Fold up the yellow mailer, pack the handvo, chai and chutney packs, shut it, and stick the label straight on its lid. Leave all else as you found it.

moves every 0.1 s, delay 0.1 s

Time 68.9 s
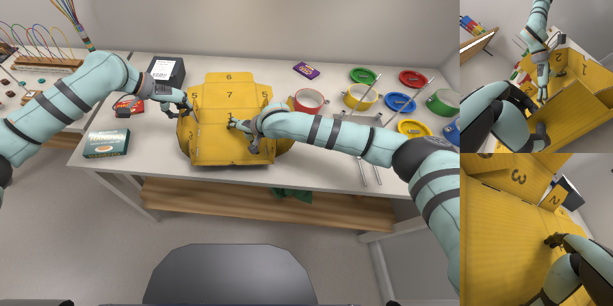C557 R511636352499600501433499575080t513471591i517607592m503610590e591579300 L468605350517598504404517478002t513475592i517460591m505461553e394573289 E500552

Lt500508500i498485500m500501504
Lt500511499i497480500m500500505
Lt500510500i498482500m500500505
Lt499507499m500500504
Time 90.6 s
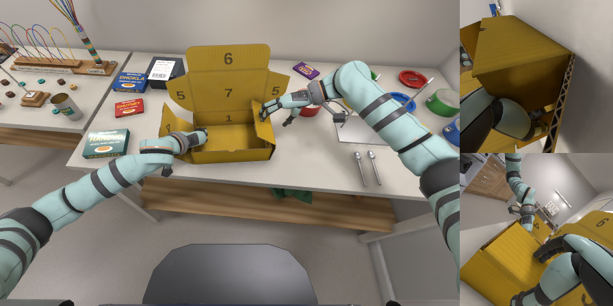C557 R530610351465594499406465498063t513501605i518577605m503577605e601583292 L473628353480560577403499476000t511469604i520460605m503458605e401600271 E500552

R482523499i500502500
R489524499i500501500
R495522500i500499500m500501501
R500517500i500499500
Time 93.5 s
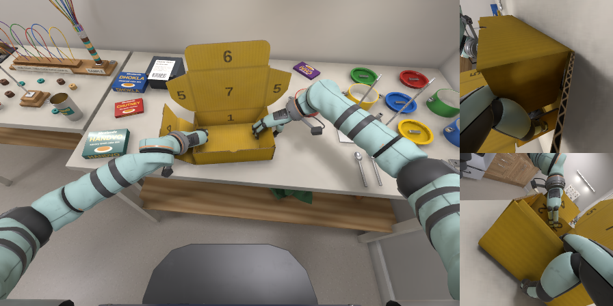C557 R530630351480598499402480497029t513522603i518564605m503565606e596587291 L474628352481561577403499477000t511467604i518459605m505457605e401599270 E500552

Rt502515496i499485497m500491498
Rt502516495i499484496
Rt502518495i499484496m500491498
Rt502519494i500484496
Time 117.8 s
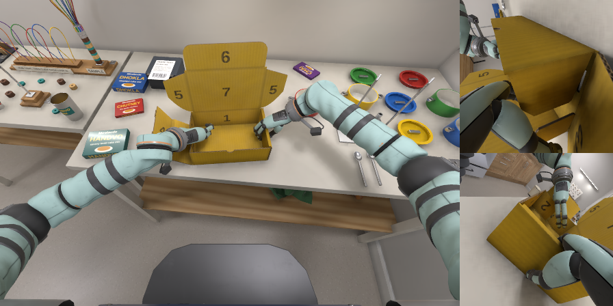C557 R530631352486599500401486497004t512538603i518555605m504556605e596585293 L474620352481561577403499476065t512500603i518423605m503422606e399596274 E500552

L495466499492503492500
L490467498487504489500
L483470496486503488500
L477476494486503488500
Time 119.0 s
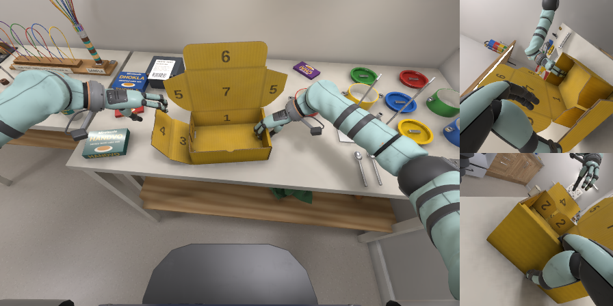C557 R530631352486599500401486497005t512538603i518555605m504556605e596585293 L446596343529591530409536480064t512499604i518423605m503422606e375565264 E500552

L475517496487504488500
L482525498489503490500
L490529499493501495500
L496531499
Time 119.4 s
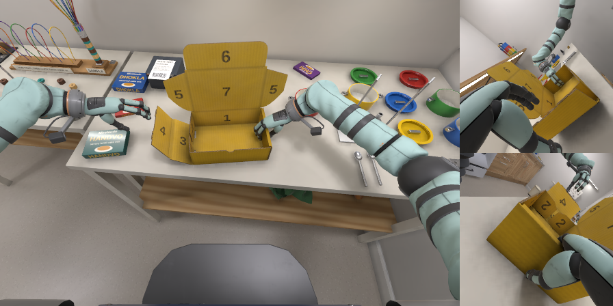C557 R530631352486599500401486497005t512538603i518555605m504556605e596585293 L437604341545588513415547477064t512499604i518423605m503422606e378573263 E500552

L500532499
L502530499500500500500
L511516500
L521500501500500501500
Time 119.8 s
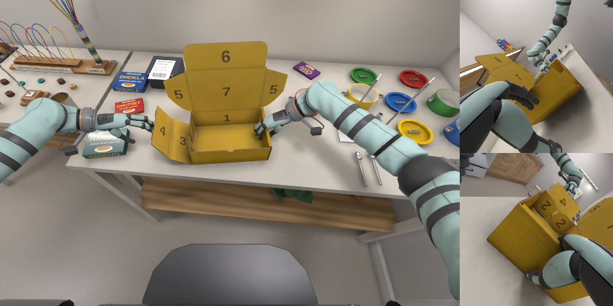C557 R530631352486599500401486497005t512538603i518555605m504556605e596585293 L437617341546588512415547477064t512499604i518423605m503422606e380579263 E500552

L528486503500502502500e503492514
L530478504499504503500e504487520
L532479504499505504500
L534485504499505505500
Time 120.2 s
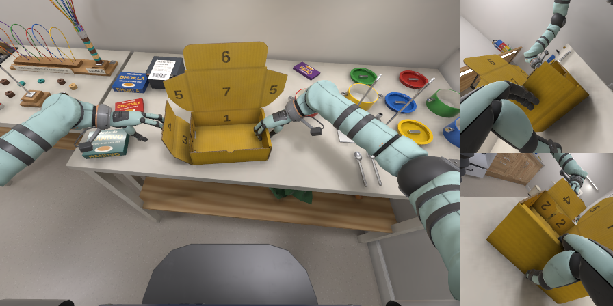C557 R530631352486599500401486497005t512538603i518555605m504556605e596585293 L449612342543590509412544480064t512499604i518423605m503422606e383577271 E500552

L535490504499505505500
L536494504499505504500
L536500503500503504500
L534506503500501504500i500499500
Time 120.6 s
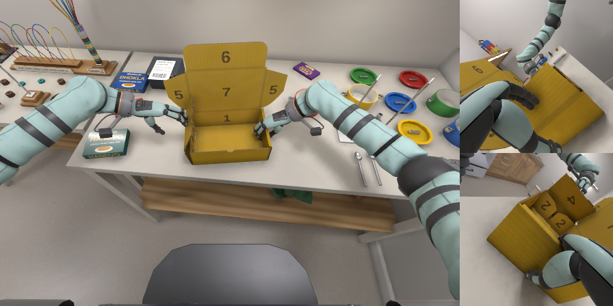C557 R530631352486599500401486497005t512538603i518555605m504556605e596585293 L465609344537593504408537486064t512499604i518423605m503422606e389576281 E500552

L527511502500501503500
L520516501500500502500
L513521500500500502500m500499500
L508523500
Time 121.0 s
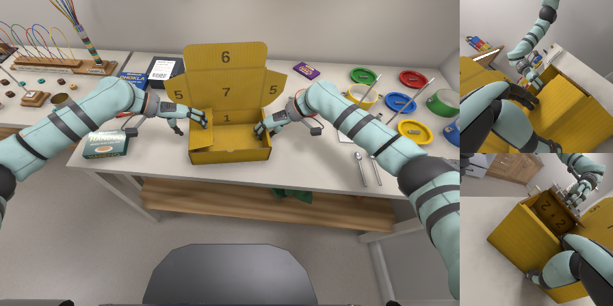C557 R530631352486599500401486497005t512538603i518555605m504556605e596585293 L475615345533594504407533487064t512499604i518423605m503423605e395579285 E500552

L503520500
L498516500
L497509500
hold
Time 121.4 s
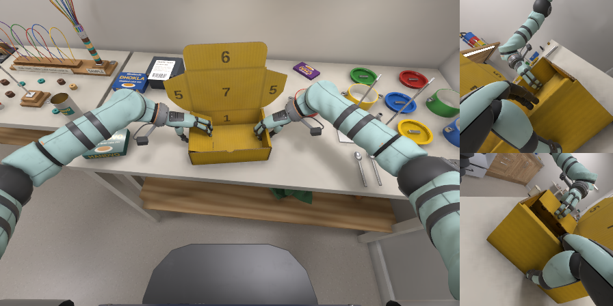C557 R530631352486599500401486497005t512538603i518555605m504556605e596585293 L476624345532595504406533487065t512499604i518422605m503422605e398583285 E500552

hold
hold
L501498502500499502500t500494500
L501497505499499505500
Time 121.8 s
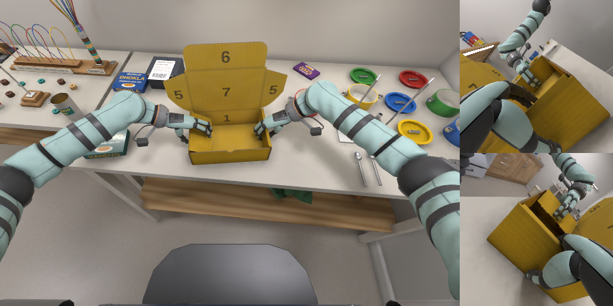C557 R530631352486599500401486497005t512538603i518555605m504556605e596585293 L476624346531595504406532486064t512498604i518422605m503422605e398583285 E500552

L500502504499500508500t500494500
L499508501499500510500t500494500
L498510499498500513500t500495500e504487512
L498509499498500515500t500495500e505484515
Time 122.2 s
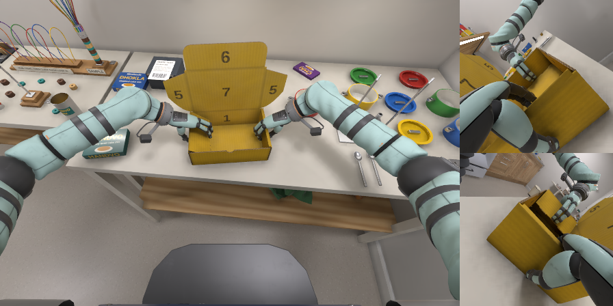C557 R530631352486599500401486497004t512538603i518555605m504556605e596585293 L475626347517599502402517486057t513491604i518422605m503422605e399578289 E500552

L498506500498500514500t500495500
L498503500498500511500
L498502499499500510500t500496500i500505501m500502500
L498502499499500510500t501484497i499514500m500507499
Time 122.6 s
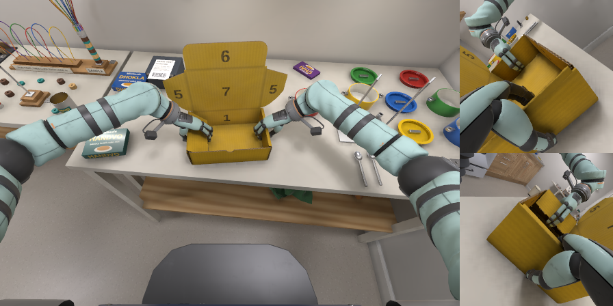C557 R530631352486599500401486497005t512538603i518555605m504556605e596585293 L474629346499600499401499486052t513486604i518422605m503422605e401573294 E500552

L498501500499500508500t502473493i499523499m500511499
L498500500499500505500t503472491i499524498m500511499
L497499499500500497500t502474490i500526495m500513498
L496498498501500489500t502475490i500525494m500512498
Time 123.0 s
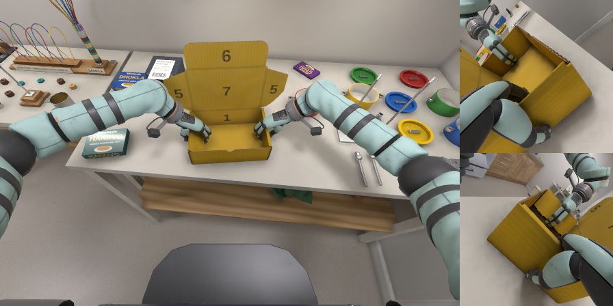C557 R530631352486599500401486497004t512538603i518555605m504556605e596585293 L472630346492600498401492486028t513473602i517433606m503433605e402571295 E500552

L495498498502500487500t503476491i500524494m500511498
L495498498502500487500
L496497499502500488500
Rt501508496 L497496499502500490500
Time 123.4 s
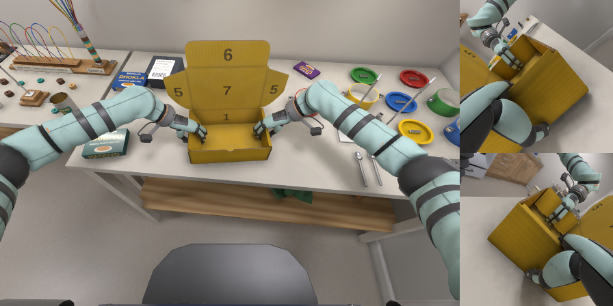C557 R530631351485599500401485497004t513540603i518556605m504558605e596585293 L471630345508600500401508486025t513472602i519434605m503435606e398576290 E500552

L498496499
Ri500491498m500495498
Rt501507497
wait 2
L500496499500500500500
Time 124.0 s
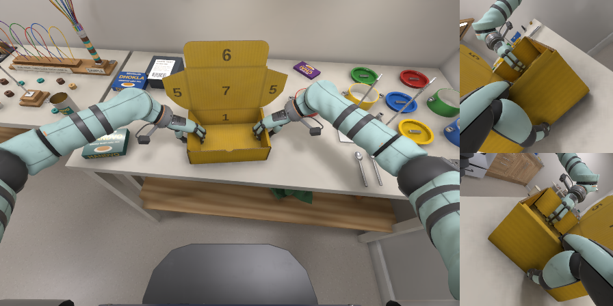C557 R530631351486599500401486497004t512540602i518557605m504558605e596585293 L471630345509600501401509486025t513472602i519434606m503435606e398576289 E500552

L500496499499500505500
L502496499499500507500t502479492m501510496
L503497499499500507500
L501498500500500500500
